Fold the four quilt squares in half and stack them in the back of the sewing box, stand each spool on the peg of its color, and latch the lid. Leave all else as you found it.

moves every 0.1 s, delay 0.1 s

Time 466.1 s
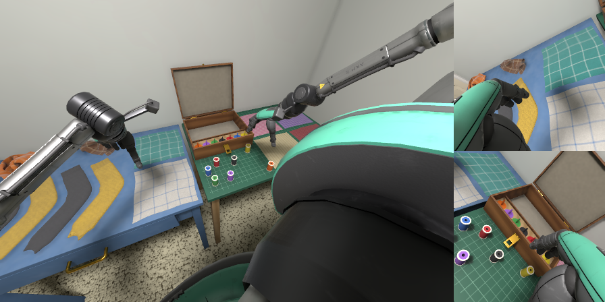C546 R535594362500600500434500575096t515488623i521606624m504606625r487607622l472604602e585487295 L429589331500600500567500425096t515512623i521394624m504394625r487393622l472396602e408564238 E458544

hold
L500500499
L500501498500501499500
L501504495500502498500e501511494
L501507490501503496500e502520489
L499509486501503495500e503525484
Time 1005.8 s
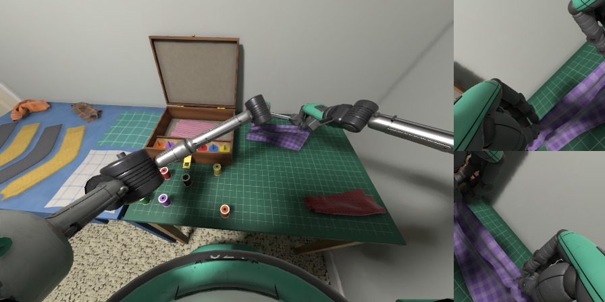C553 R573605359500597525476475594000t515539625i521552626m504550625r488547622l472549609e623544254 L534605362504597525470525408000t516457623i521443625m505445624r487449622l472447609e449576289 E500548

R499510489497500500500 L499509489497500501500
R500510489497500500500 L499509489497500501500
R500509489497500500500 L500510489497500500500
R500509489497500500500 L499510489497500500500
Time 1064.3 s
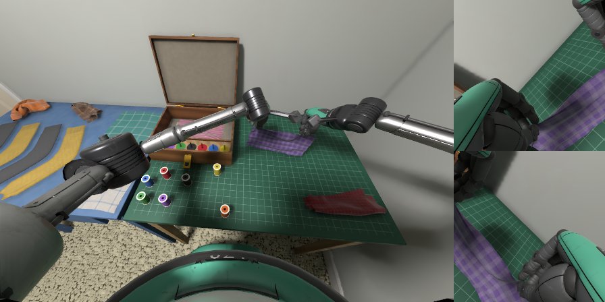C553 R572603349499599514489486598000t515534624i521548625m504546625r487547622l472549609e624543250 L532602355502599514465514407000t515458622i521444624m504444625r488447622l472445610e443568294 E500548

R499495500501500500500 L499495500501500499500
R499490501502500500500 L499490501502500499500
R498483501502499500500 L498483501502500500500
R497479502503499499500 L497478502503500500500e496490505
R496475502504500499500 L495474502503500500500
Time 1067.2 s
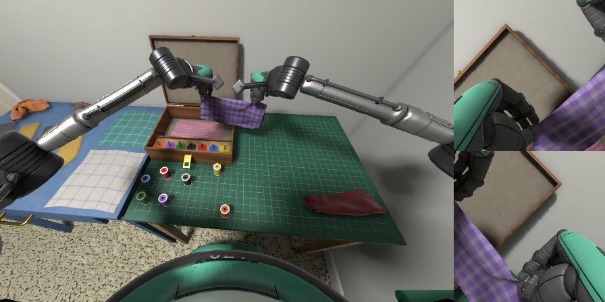C553 R523578365500594533485468593000t515534624i521548625m504546625r487547622l472549609e601548283 L482578370504595532468532411000t515458622i521444624m504444625r488447622l472445610e404559285 E500548

R474502507501500499500 L473501507501500500500
R473502508 L472502507
R472502507501500500500 L472503507501500500500
R472502508 L472503508e486494490
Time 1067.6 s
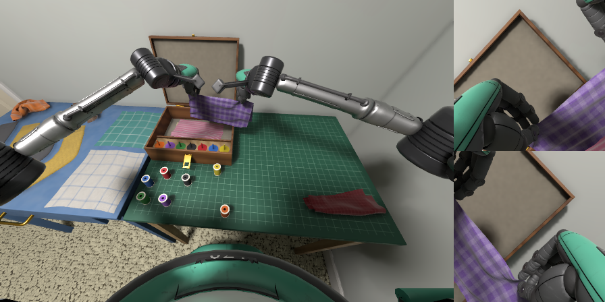C553 R511579369500594534484467593000t515534624i521548625m504546625r487547622l472549609e589550291 L470578374504594534469533411000t515458622i521444624m504444625r488447622l472445610e397558279 E500548

R473504508501499500500e476500512 L473503508501500500500
R475504508e477499510 L474503509
R476503509e476500509 L476504509
R478505510501500500500 L478504510501500500500
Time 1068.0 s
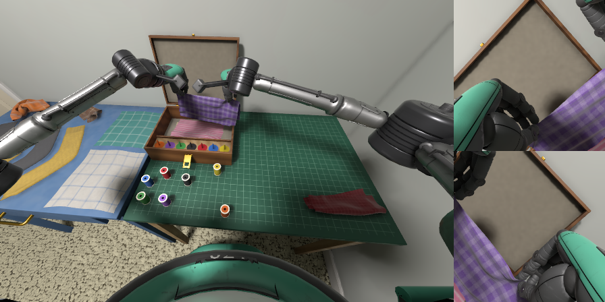C553 R499581373500594535483466593000t515534624i521548625m504546625r487547622l472549609e578550296 L458580378504594535468534411000t515458622i521444624m504444625r488447622l472445610e392556276 E500548

R481506510 L480505511
R484506511 L484505512
R487506513501499500500 L487506513501500500500
R491506514502499500500 L491507514
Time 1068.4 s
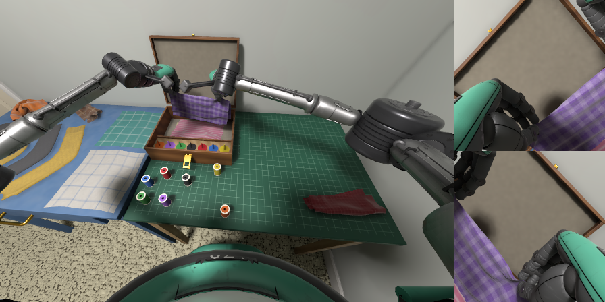C553 R491583378500594535483465592000t515534624i521548625m504546624r487547622l472549609e570551298 L450582384504593535468535412000t515458622i521444624m504444625r488447622l472445610e392556275 E500548

R494507515 L494508514501500500500
R496510516502500500500 L496510515502500500500
R496513516 L496513516
R496516516 L496517517
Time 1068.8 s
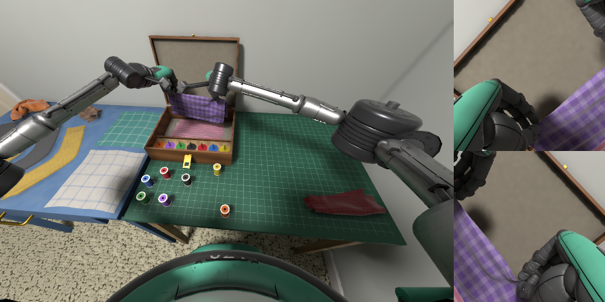C553 R488588385501593537483463591000t515534624i521548625m504546624r487547622l472549609e564553299 L447587390504593537468536412000t515458622i521444624m504444625r488447622l472445610e395558278 E500548

R497518516502500500500 L496518517502500500500
R498518515e488503500 L498517515
R499516513 L499515513
R501511511501500501500 L499512510501499500500
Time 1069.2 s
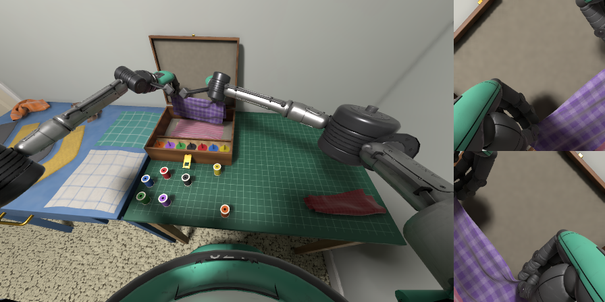C553 R487595392501592539482462591000t515534624i521548625m504546624r487547622l472549609e558554299 L446594397504592538468538413000t515458622i521444624m504444625r488447622l472445610e400560281 E500548

R500508507 L500509507
R501503503501500500500 L501504503501500500500
R500501500
hold
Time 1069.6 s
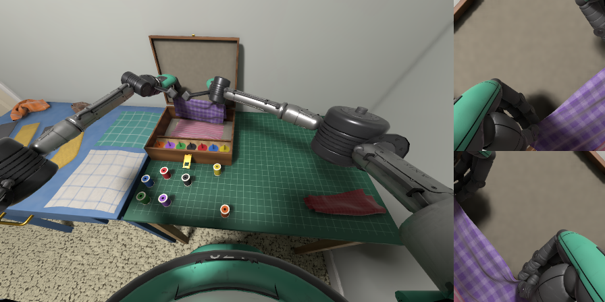C553 R487598394500592539483461591000t515534624i521548625m504546624r487547622l472549609e557555298 L446598400504592539468539413000t515458622i521444624m504444625r488447622l472445610e402561282 E500548

L499499500
hold
hold
hold
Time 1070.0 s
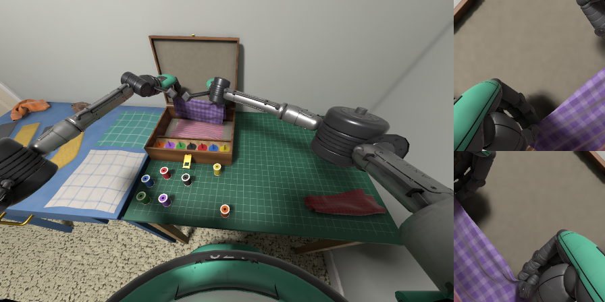C553 R487598394500592540483461590000t515534624i521548625m504546624r487547622l472549609e557555298 L446598400504592539469539413000t515458622i521444624m504444625r488447622l472445610e402561282 E500548

hold
hold
hold
R501500502 L500501501
R501501504 L500503502
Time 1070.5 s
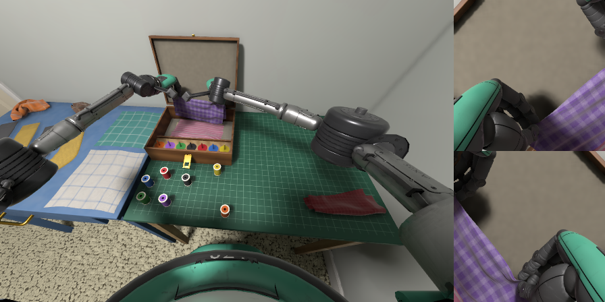C553 R487599395500592540483461590000t515534624i521548625m504546624r487547622l472549609e556555298 L446598400504592539469539413000t515458622i521444624m504444625r488447622l472445610e402561283 E500548

R500502505 L501505502
R501503505500501500500 L501506502
R501504505 L500507502
R501505504 L500508502
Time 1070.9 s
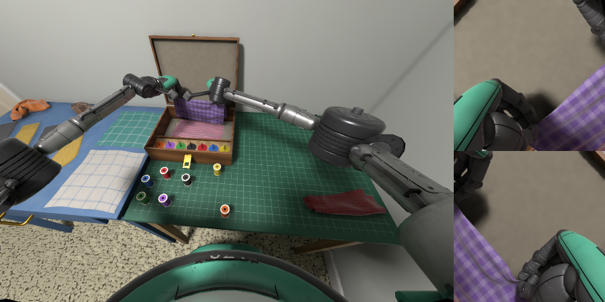C553 R487600397501592539483461591000t515534624i521548625m504546624r487547622l472549609e554556298 L446600401504592539469539413000t515458622i521444624m504444625r488447622l472445610e403562283 E500548

R500506501 L500509500499500500500
R500507499499500500500 L500508498
R500507496 L500508497
R500507494499500500500 L500508496499500500500
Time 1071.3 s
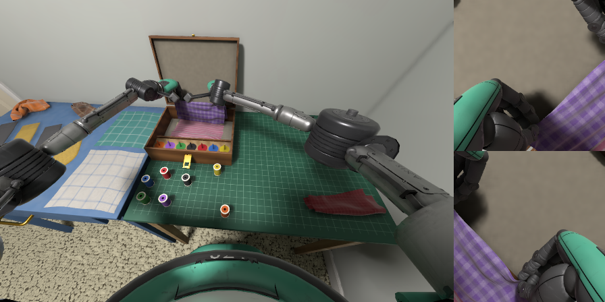C553 R487603397501592538483462591000t515534624i521548625m504546624r487547622l472549609e553557298 L446604401504592538468538413000t515458622i521444624m504444625r488447622l472445610e404563283 E500548

R500507493 L499508495
R500507494499500500500 L499507495499500500500
R500507493 L500506495499500500500
R499506493498500500500 L500506494498500500500
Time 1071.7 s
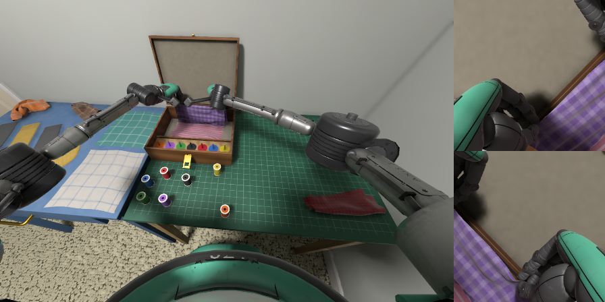C553 R487606394501593537483463592000t515534624i521548625m504546624r487547622l472549609e555559297 L446607399505593537469537412000t515458622i521444624m504444625r488447622l472445610e403564282 E500548

R500505493498500500500 L499505494
R500505492498500500500 L499505494498500500500
R500505492498500500500 L500505493
R500505493 L500505493498500500500
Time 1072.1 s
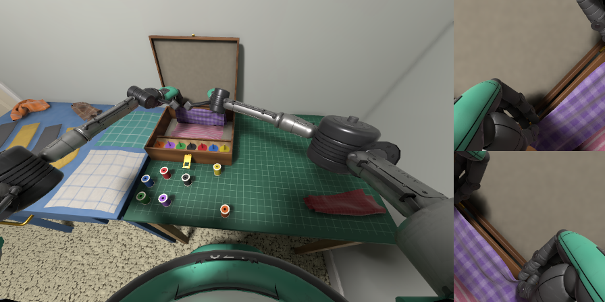C553 R487609391500594535483466593000t515534624i521548625m504546624r487547622l472549609e556560297 L446610396504594535469534411000t515458622i521444624m504444625r488447622l472445610e402565280 E500548

R500505492498500500500 L500504493
R500506492 L499505493498500500500
R499506493498500500500e503500500 L499505494498500500500
R499506493498500500500e503499500 L500505494498500500500e497498499
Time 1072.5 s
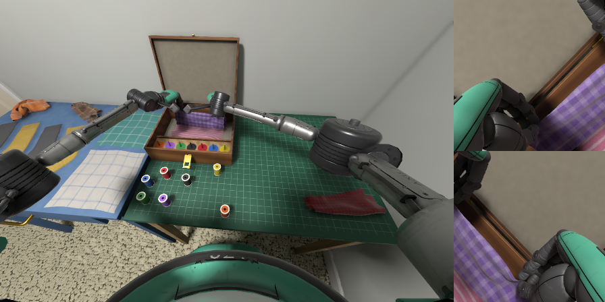C553 R487611388500594533484468593000t515534624i521548625m504546624r487547622l472549609e557561296 L446612394504594532469532411000t515458622i521444624m504444625r488447622l472445610e401565279 E500548

R500505494498500500500 L500506494498500500500
R500506493497500500500 L500505494498500500500
R500506493497500500500 L500506493497500501500
R500506493498500501500 L500505494
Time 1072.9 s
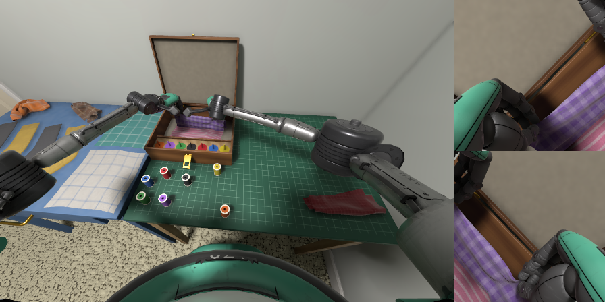C553 R487614385500596529484472594000t515534624i521548625m504546624r487547622l472549609e558562296 L445615391504596529469529410000t515458622i521444624m504444625r488447622l472445610e400565278 E500548

R500506494498500501500 L499506494498500500500
R500506494498500500500 L499506494497500500500
R500506494498500500500 L500506494
R500505495498500500500 L500505495498500500500
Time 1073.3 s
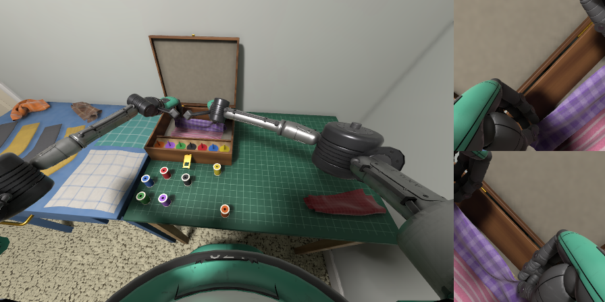C553 R486617382500597526484474595000t515534624i521548625m504546625r487547622l472549609e559563296 L445618388504597526468525409000t515458622i521444624m504444625r488447622l472445610e399566277 E500548

R500503496 L500503497
R499502497499500500500 L500501498
hold
hold
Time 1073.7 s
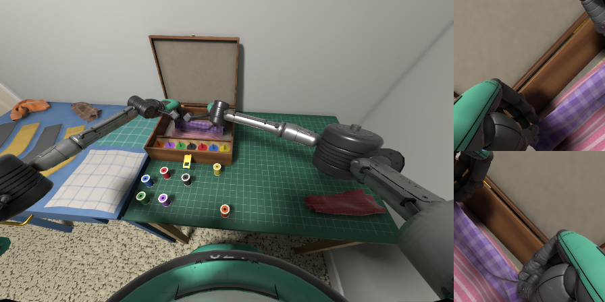C553 R486618380500597524484476596000t515534624i521548625m504546624r487547622l472549609e559563295 L445619387504597524469524408000t515458622i521444624m504444625r488447622l472445610e399566277 E500548

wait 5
R500501499 L501500499
R500501498499500500500 L501501498499500500500
R500502497 L500502497498500500500
R500502496499499500500 L500502496498500500500
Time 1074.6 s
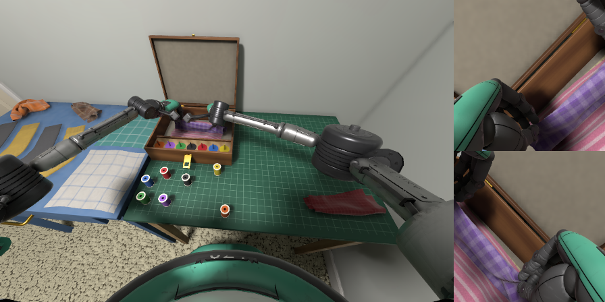C553 R486619380500597524484477596000t515534624i521548625m504546624r487547622l472549609e559564295 L445619386504597524469524408000t515458622i521444624m504444625r488447622l472445610e399566277 E500548

R500503495498499500500 L500503494498500500500
R500504495497500500500 L500504493498500500500
R500504495 L499504494498500501500
R500504494498500500500 L499504494497500501500
